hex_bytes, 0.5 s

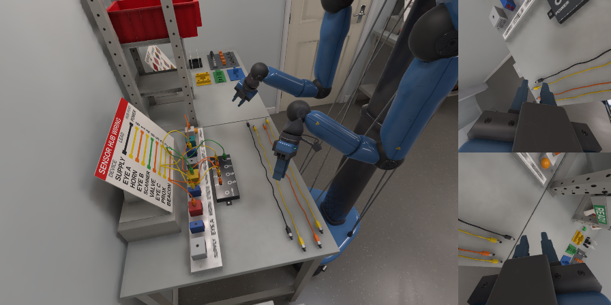R 0 611 965, -43 83 35, -71 -56 43, 28. L 132 612 482, -27 84 -46, 50 53 68, 28. Base. Camera 814, -5 71 70, 100 7 0

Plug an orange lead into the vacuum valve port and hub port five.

58A43478380756E44BB4932185BA1080E569BBCB44800800800
